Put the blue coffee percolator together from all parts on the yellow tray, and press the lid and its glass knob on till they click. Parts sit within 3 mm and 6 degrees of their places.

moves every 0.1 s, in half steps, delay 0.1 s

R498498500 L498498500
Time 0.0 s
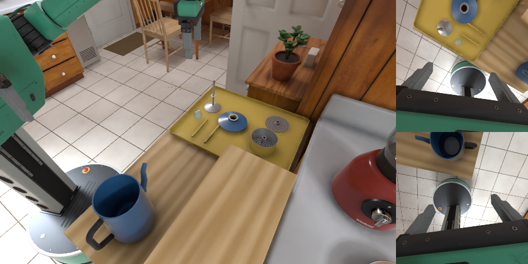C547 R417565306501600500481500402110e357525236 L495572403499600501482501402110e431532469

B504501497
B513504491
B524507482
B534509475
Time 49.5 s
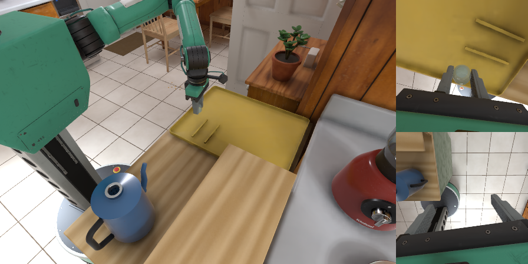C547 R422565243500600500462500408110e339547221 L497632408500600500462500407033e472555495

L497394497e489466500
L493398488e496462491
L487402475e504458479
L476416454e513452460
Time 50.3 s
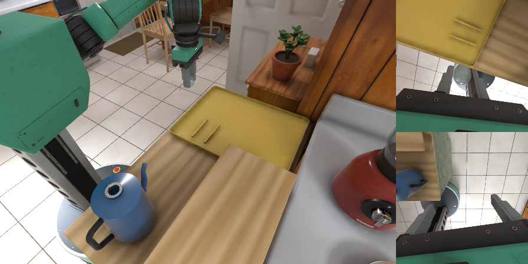C547 R422565243500600500462500408110e339547221 L489596389500600501462501407033e477535478

L456502408e530468407
L456504408e526472404
L454504407e521476402
L454506407e515480398
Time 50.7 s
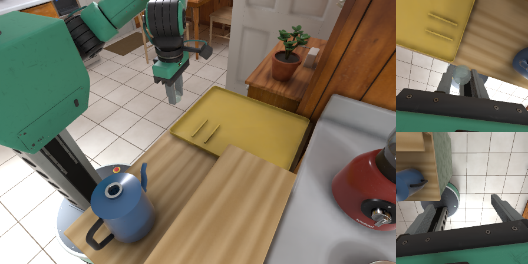C547 R422565243500600500462500408110e339547221 L480597368500600501462501407033e483528457

L455504406498500501500e511482398
L456504408e508488397
L456506408e503492396
L456504408e496494399
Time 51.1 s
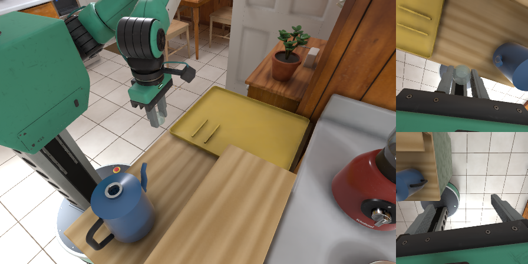C547 R422565243500600500462500408110e339546221 L471598347500600501462501407033e484524433

L456504408e491498397
L456504408e487502399
L456504408e482506401
L455504410e476508404
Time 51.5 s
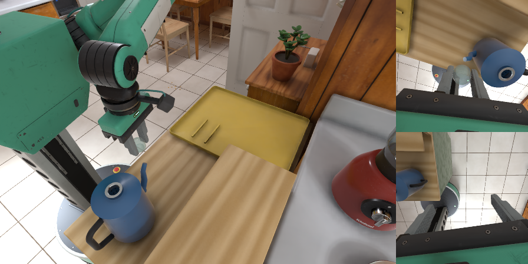C547 R422565243500600500462500408110e339547221 L462599325500600501462501407033e481524410

L457504414498500501500e474510409
L467502434e478510429
L478500455
L490498481
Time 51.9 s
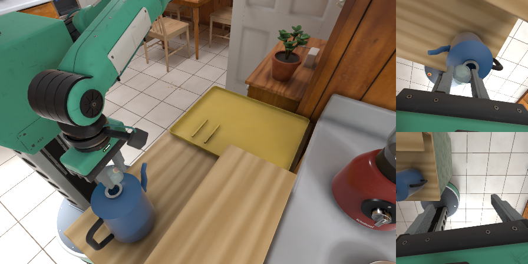C547 R422565243500600500462500408110e339546221 L454600307500600501462501407033e476526394

L497498497
hold
hold
hold
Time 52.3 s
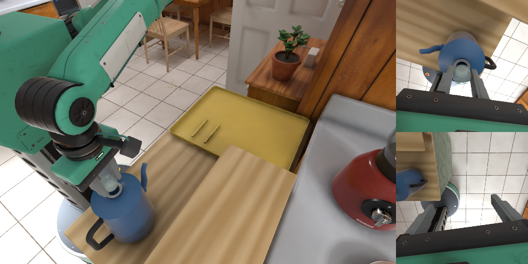C547 R422565243500600500462500408110e339546221 L453600306500600500462500407033e476526394

hold
hold
L500498504
hold
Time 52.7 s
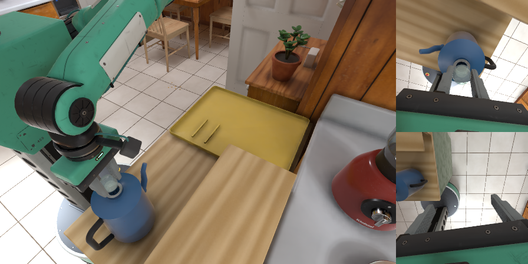C547 R422565243500600500462500408110e339546221 L453600306500600500462500407033e476526394

hold
hold
L499510503
L499522503
L499524503
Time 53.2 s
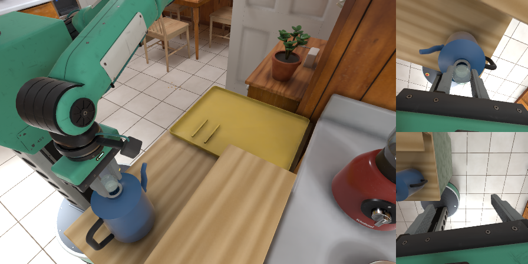C547 R422565243500600500462500408110e339546221 L453602306500600500462500407033e477527393

L499522503
L500522504
L500520504
L499520503
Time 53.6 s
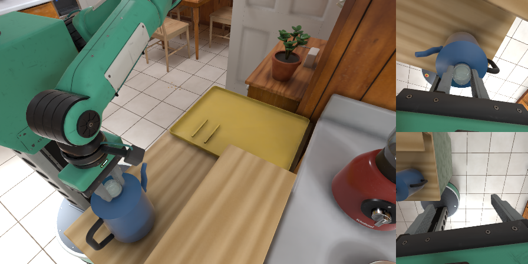C547 R422565243500600500462500408110e339546221 L453606306500600500462500407033e477528393

hold
hold
hold
L500508504
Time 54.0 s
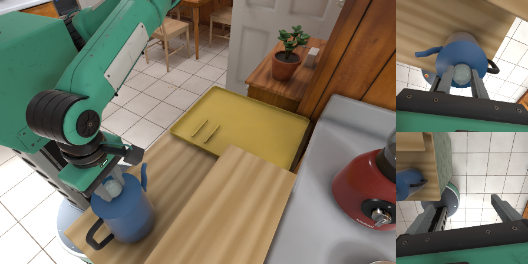C547 R422565243500600500462500408110e339546221 L453606306500600500462500407033e477529392

L500498504
L500496504
hold
hold
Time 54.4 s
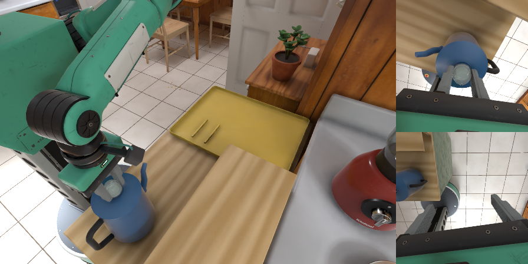C547 R422565243500600500462500408110e339546221 L453606306500600500462500407033e477528393

hold
L499496503500500500531
hold
L497496503
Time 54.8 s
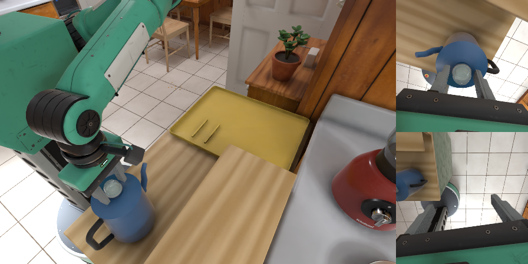C547 R422565243500600500462500408110e339546221 L453605306500600500462500407064e477528393

hold
L499494503
L499472503e494488501
L497446503500500500536e488476507
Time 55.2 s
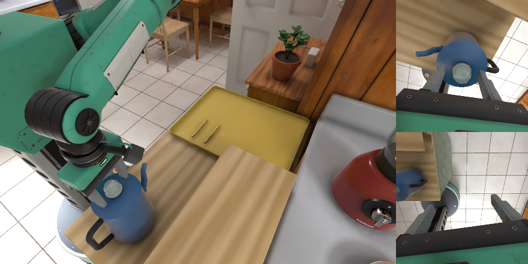C547 R422565243500600500462500408110e339546221 L453603306500600500462500407064e477527393

L489422509e485468511
L481410510e482464514
L479426511e484470509
L481452510e489482505
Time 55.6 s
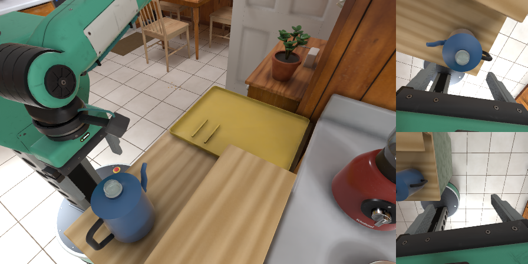C547 R422565243500600500462500408110e339546221 L451587307500600500462500407100e474521396

L488474507e494492502
Le499500498
hold
hold
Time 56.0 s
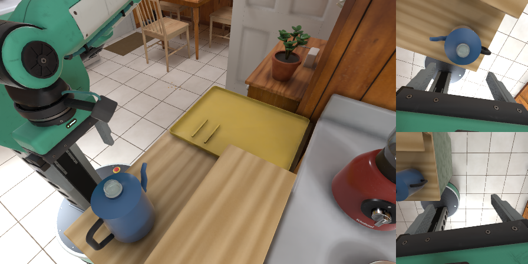C547 R422565243500600500462500408110e339546221 L449583307500600500462500407100e472518397

hold
hold
hold
hold
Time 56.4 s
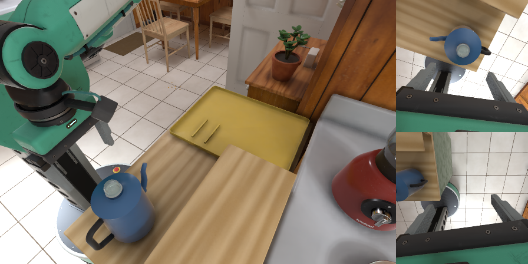C547 R422565243500600500462500408110e339546221 L449583307500600500462500407100e472518397

hold
hold
hold
hold
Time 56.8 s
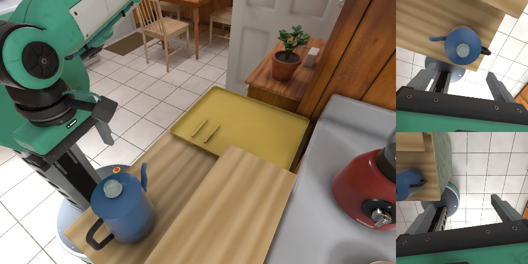C547 R422565243500600500462500408110e339546221 L449583307500600500462500407100e472518397

done
